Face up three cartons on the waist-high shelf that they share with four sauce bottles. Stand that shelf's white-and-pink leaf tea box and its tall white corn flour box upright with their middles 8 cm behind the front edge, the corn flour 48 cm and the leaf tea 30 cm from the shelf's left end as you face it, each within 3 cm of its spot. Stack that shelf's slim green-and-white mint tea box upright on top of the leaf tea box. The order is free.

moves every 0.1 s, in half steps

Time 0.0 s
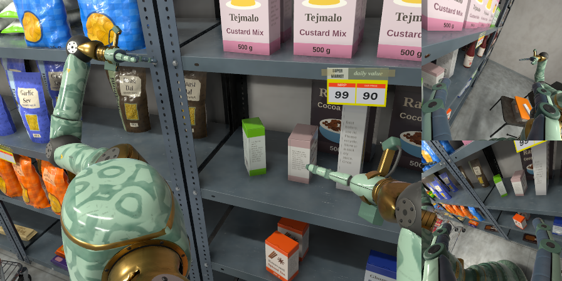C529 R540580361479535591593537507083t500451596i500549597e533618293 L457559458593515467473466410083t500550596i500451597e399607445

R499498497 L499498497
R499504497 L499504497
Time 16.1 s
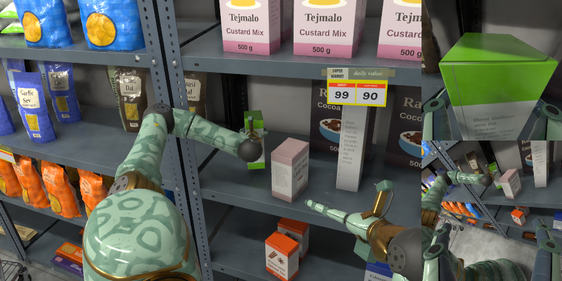C529 R540596361479535591592537507083t500450596i500549597e533631287 L521632501517518597598500483049t500529596i500469597e456601466

L491402484500512500500e449506503
L489394478500516500500t500475494i500540484e452514502
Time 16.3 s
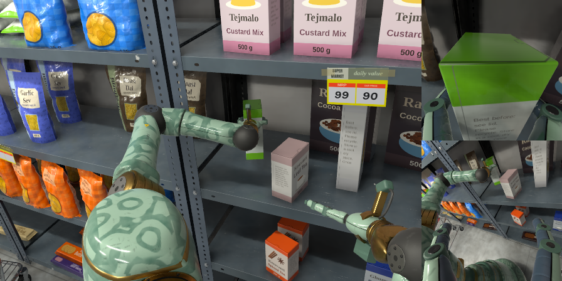C529 R540596361479535591593537507083t500450596i500549597e532630286 L520622500522518596597500478049t500529596i500469597e450602466

L494392472503518499500e465512501
L501396464503520499500
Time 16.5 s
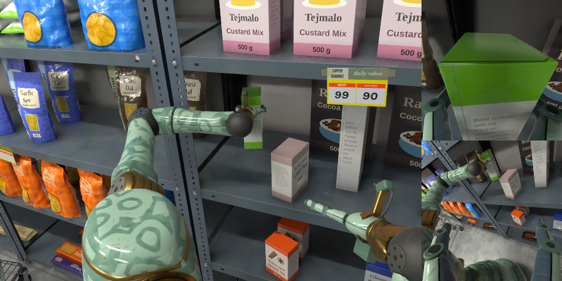C529 R540596361479535591592537507083t500450596i500549597e533630286 L520610497529517594596500471049t500529596i500469597e445603466

L521410448500524500500
L537432433500528500500
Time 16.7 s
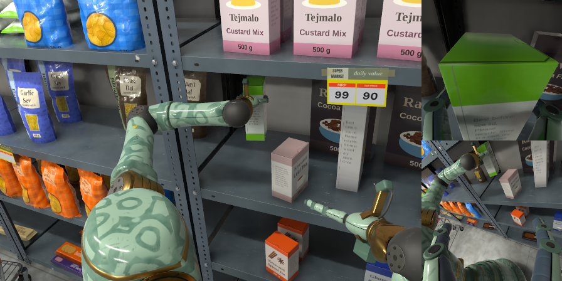C529 R540596361479535591593537507083t500450596i500549597e532630286 L523601491537518591593500462049t500529596i500469597e445602466

L554460423500530500500
L564484420500530500500
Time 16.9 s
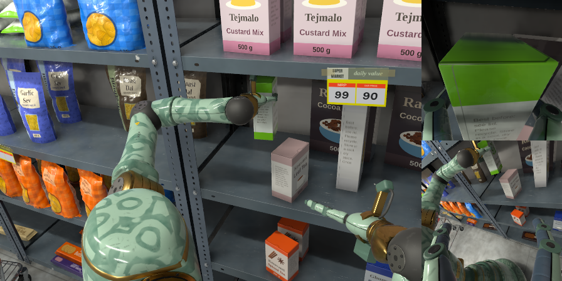C529 R540596361479535591592537507083t500450596i500549597e532630286 L530598482547518586588500452049t500529596i500469597e448598465

L564502426500526500500
L557508437500522500500e550470488
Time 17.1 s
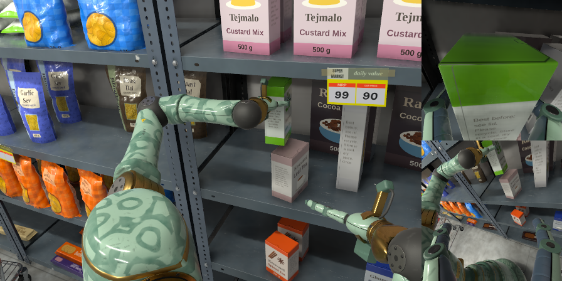C529 R540596361479535591592537507083t500450596i500549597e532630286 L535599476554518583584500446049t500529596i500469597e453595465

L543506452500516500500
L526502467501510498500
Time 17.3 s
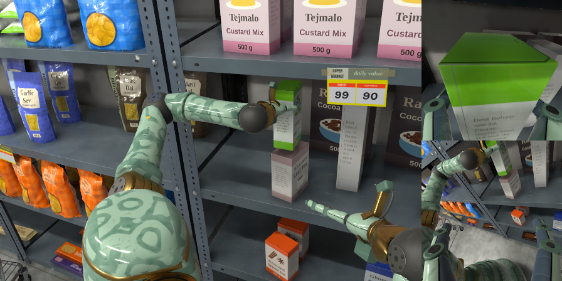C529 R540596361479535591592537507083t500450596i500549597e533631286 L540600471559518579580500440049t500529596i500469597e458593463

L510502485
L500500496500502500500
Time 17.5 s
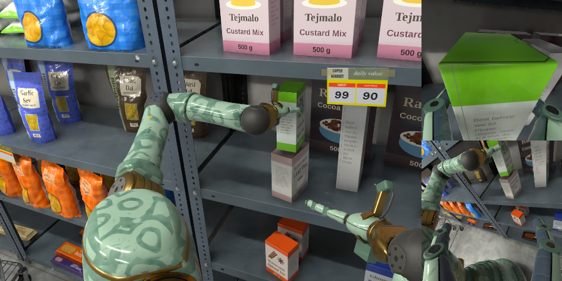C529 R540596361479535591592537507083t500450596i500549597e533630286 L542600469560517578579500439049t500529596i500469597e459592463

hold
hold
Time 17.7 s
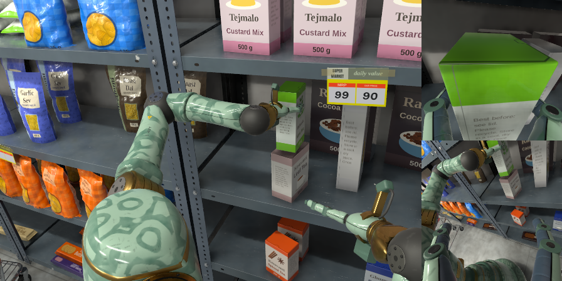C529 R540596361479535591593537507083t500450596i500549597e533630286 L542600469561517578579500438049t500529596i500469597e459592463

L497504503
L495512507
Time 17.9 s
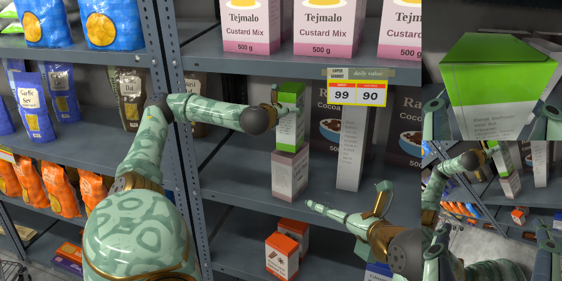C529 R540596361479535591592537507083t500450596i500549597e532630286 L542601469561517578579500439049t500529596i500469597e459593463

L496516505
L497514501
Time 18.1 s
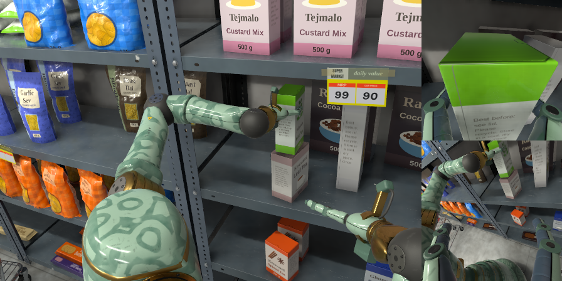C529 R540596361479535591592537507083t500450596i500549597e532630286 L542603470560517578579500439049t500529596i500469597e458594464

L498508499
hold
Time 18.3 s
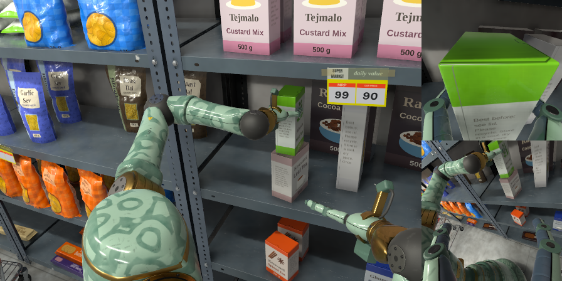C529 R540596361479535591592537507083t500450596i500549597e533630286 L542604470561517578579500439049t500529596i500469597e458594464

hold
L498500499
Lt500481497i500532490
Lt500493500i500512499
Lt500501500i500499500
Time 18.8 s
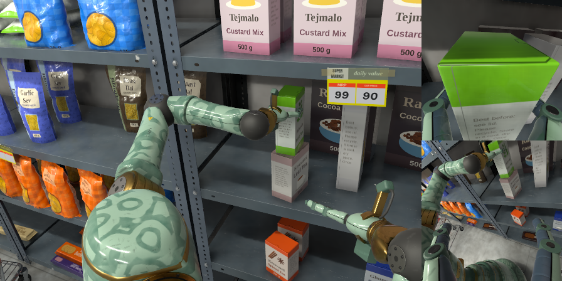C529 R540596361479535591592537507083t500450596i500549597e533631287 L542604470561517578579500439051t500530596i500468597e458594464

Lt500503500i500497500
Lt500505500i500496500
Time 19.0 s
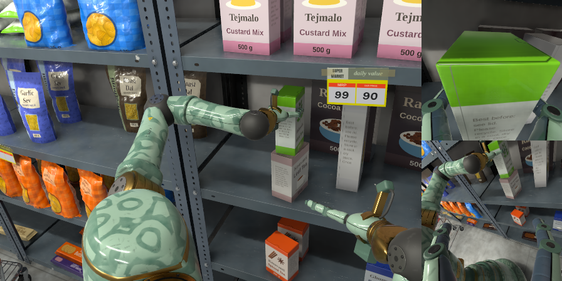C529 R540596361479535591592537507083t500450596i500549597e533631287 L542604470561517578579500439055t500532596i500466597e458594464

Lt500516500i500484500
Lt500519499i500484499
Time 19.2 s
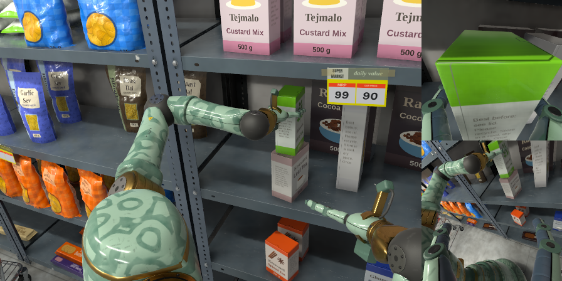C529 R540596361479535591592537507083t500450596i500549597e533631287 L542604470560518578579500439073t500541597i500457598e458594464

Lt500513500i500489499
Li500497499
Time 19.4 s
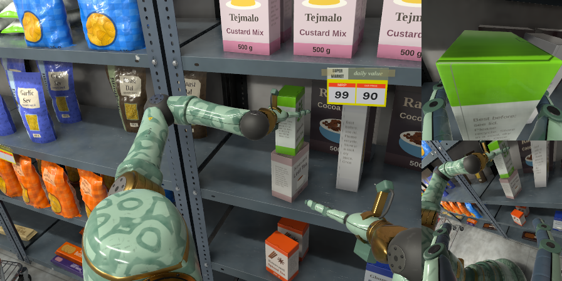C529 R540596361479535591592537507083t500450596i500549597e533630287 L542604470560517578579500439083t500550596i500451597e458594464

hold
hold
hold
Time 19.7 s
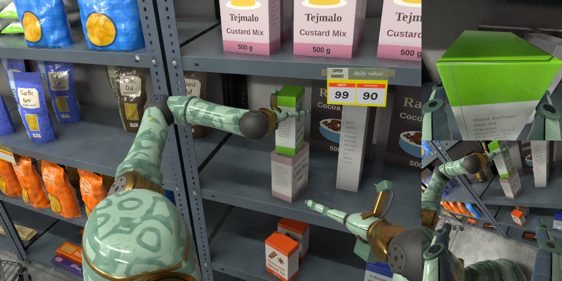C529 R540596361479535591592537507083t500450596i500549597e533630287 L542604470560517578579500439083t500550596i500451597e458594464

L490498487
L481498473
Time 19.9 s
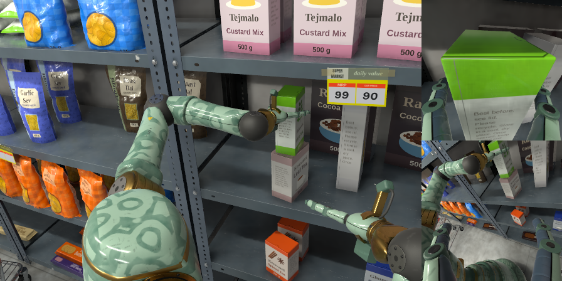C529 R540596361479535591592537507083t500450596i500549597e533630286 L540604468561517578579500439083t500550596i500451597e458594464

L467498453
L462500438
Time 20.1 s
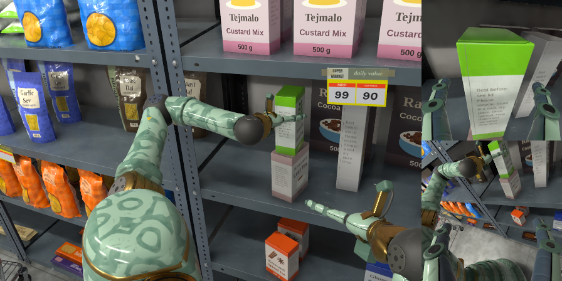C529 R540596361479535591592537507083t500450596i500549597e533630286 L538604464561518578579500438083t500550596i500451597e458594464

L478506431503498499500
L503514432503494499500e560468479
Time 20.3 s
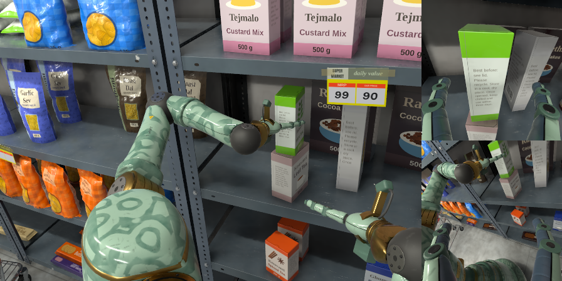C529 R540596361479535591593537507083t500450596i500549597e533630286 L535605455560516578579500439083t500550596i500450597e460592463

L538524436503492497500
L567528440506490496500
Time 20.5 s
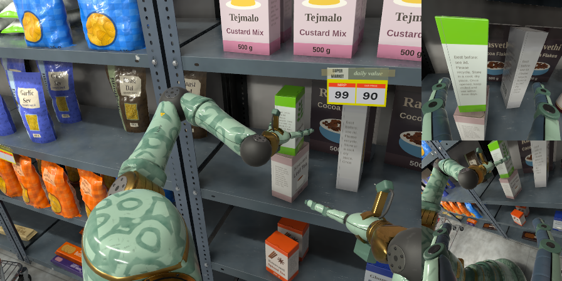C529 R540596361479535591592537507083t500450596i500549597e533631287 L541608449557514581581500442083t500550596i500450597e470589459

L589528460506488496500
L601522484506488496500e601496437
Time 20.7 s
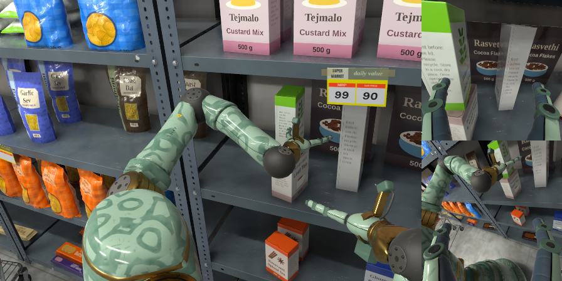C529 R540596361479535591592537507083t500450596i500549597e533630287 L548610446555513583583501445083t500550596i500450597e482588453

L603510513506488496500e580496439
L598500535506488496500
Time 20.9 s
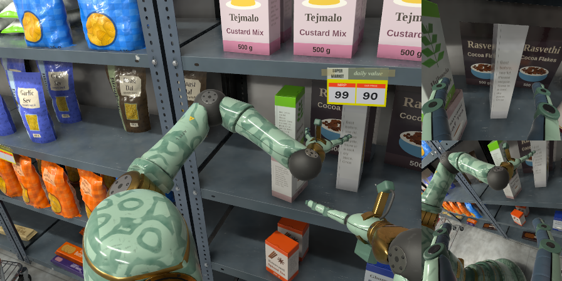C529 R540596361479535591592537507083t500450596i500549597e533630286 L560612446551510586586501449083t500550596i500450597e491587447

L587496547506492496500
L573492549506494496500
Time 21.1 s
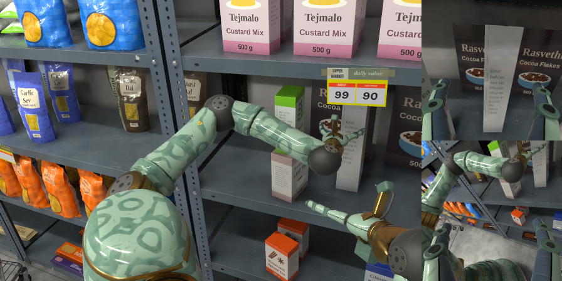C529 R540596361479535591592537507083t500450596i500549597e532630286 L572611453547507588588500453083t500550596i500450597e496590443

L551492540503496497500
L531494525
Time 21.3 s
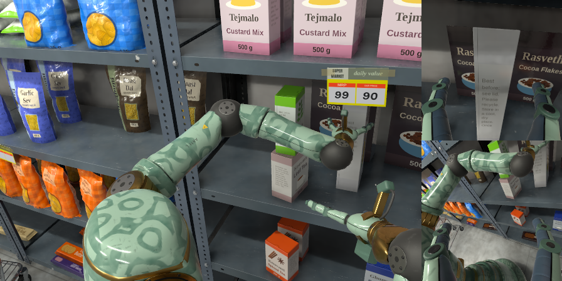C529 R540596361479535591592537507083t500450596i500549597e532630286 L577611456546506589589500454083t500550596i500450597e499592440

L514496514500498500500
hold
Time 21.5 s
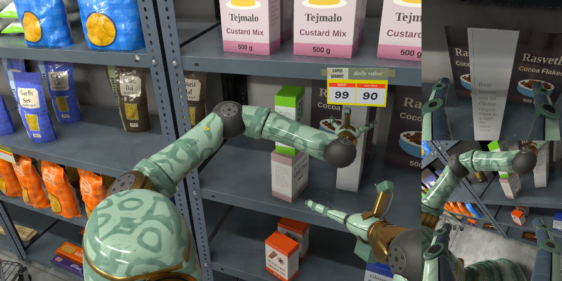C529 R540596361479535591592537507083t500450596i500549597e532630286 L579611457545506589589500455083t500550596i500450597e500592439

hold
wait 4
L495498502
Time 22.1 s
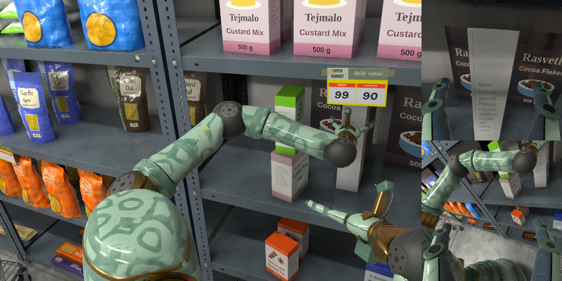C529 R540596361479535591592537507083t500450596i500549597e532630286 L578611457545506589589500455083t500550596i500450597e500592439

hold
hold
hold
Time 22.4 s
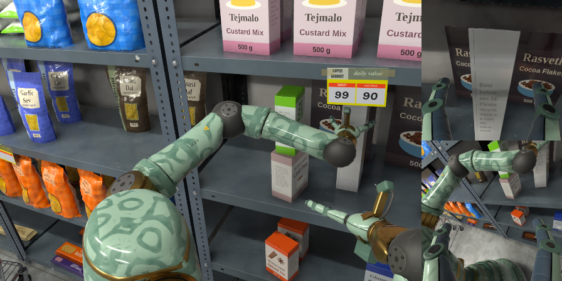C529 R540596361479535591592537507083t500450596i500549597e532630286 L578611458545506589589500455083t500550596i500450597e500592439

L501498509
L507498520500498500500
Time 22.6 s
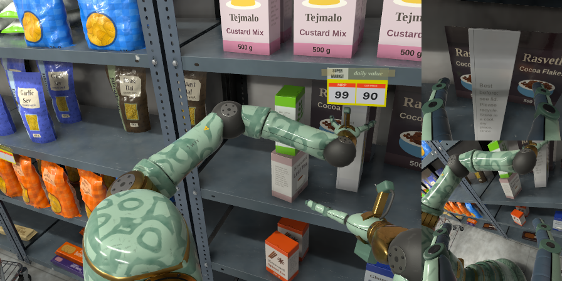C529 R540596361479535591592537507083t500450596i500549597e532630286 L579610458545506589589500455083t500550596i500450597e500593439

L513498533500496500500
L518500542
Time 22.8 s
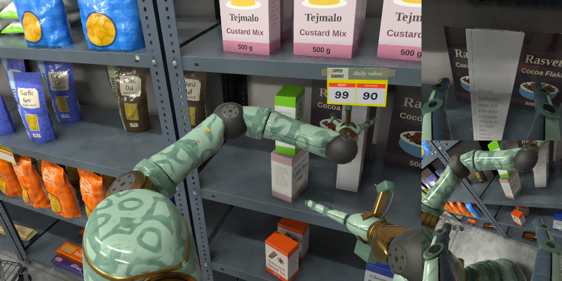C529 R540596361479535591592537507083t500450596i500549597e532630286 L580610462544506590590500456083t500550596i500450597e501594439

L518500546
L518498546t500497500i500503500
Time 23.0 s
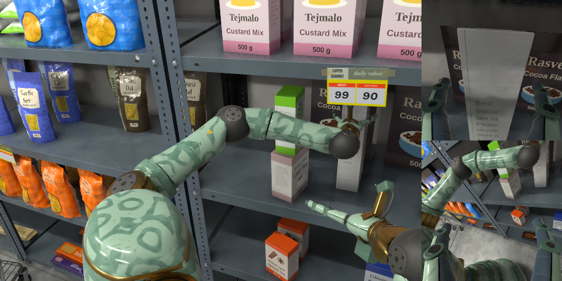C529 R540596361479535591592537507083t500450596i500549597e532630286 L583611467544506590590500456083t500550596i500450597e502595438

L514498536t500494502i500510503
L507498524t500498500i500502500
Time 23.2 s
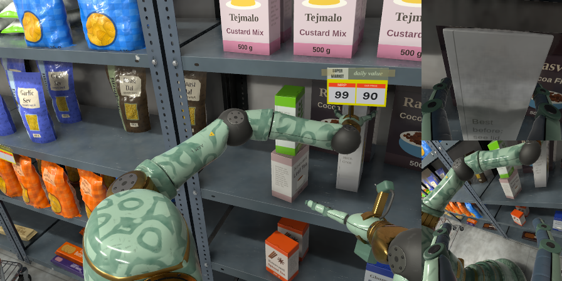C529 R540596361479535591592537507083t500450596i500549597e532630286 L585610471544506590590501456082t500547597i500454597e503597438

L502498512501500498500t500494502i500510503
L499498504t500502499i500497499
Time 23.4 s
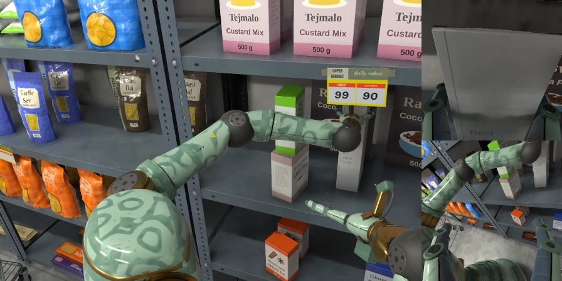C529 R540596361479535591592537507083t500450596i500549597e532630286 L585610472544505590590500456078t500545597i500456598e504598437

hold
Li500500498
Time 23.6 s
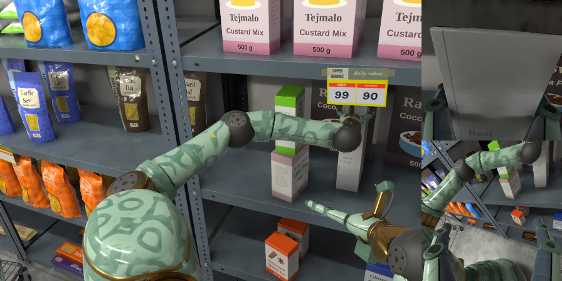C529 R540596361479535591592537507083t500450596i500549597e532630286 L586611473544505590590500456079t500546597i500456598e504598437

L496498500i500508498
Li500509499
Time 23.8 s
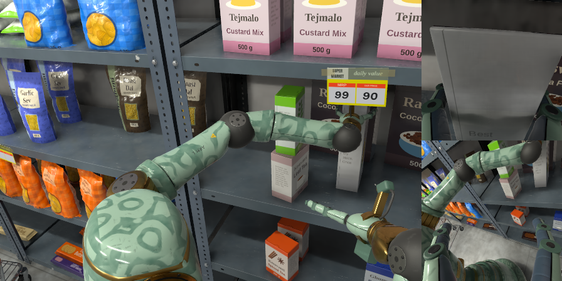C529 R540596361479535591592537507083t500450596i500549597e532630286 L586611473544505590590500456078t500547597i500459597e504598437

Li500510499
Lt500491502i500509501
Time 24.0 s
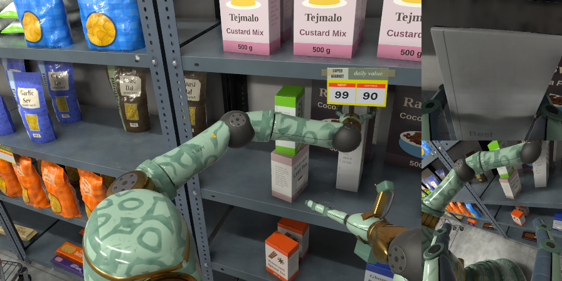C529 R540596361479535591592537507083t500450596i500549597e532630286 L586611473544505590590500456072t500548597i500465597e504598437

Lt500474501i500530496
Lt500491499i500501500
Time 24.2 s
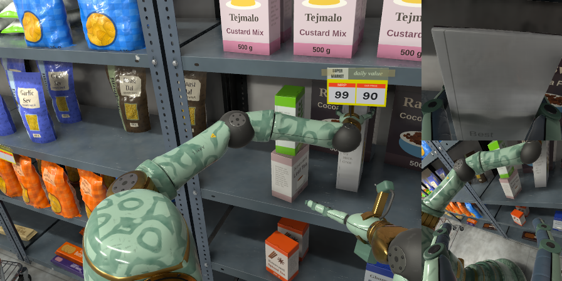C529 R540596361479535591592537507083t500450596i500549597e532630286 L585610473544505590590500456059t500538598i500469597e504598437

Lt500495500i500516498
Lt500485500i500536488
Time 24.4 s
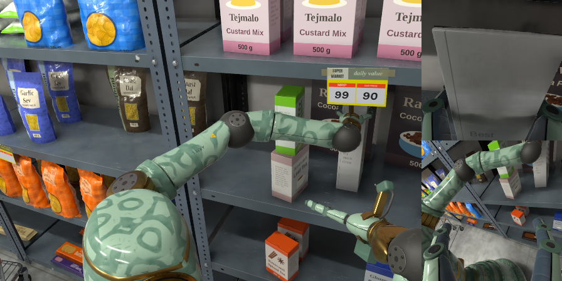C529 R540596361479535591592537507083t500450596i500549597e532630286 L585610473543505590590500456057t500537597i500469597e504598437

Lt500469496i500548473
Lt500466495i500547473
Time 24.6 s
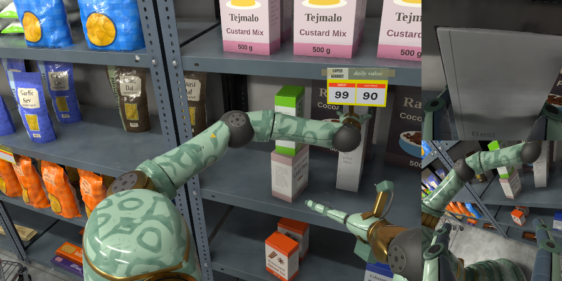C529 R540596361479535591592537507083t500450596i500549597e532630286 L585610473543505590590500457054t500536597i500471597e504598437

L496498499500500500500t500466493i500547471
Lt500468493i500545476
Lt500471494i500542479
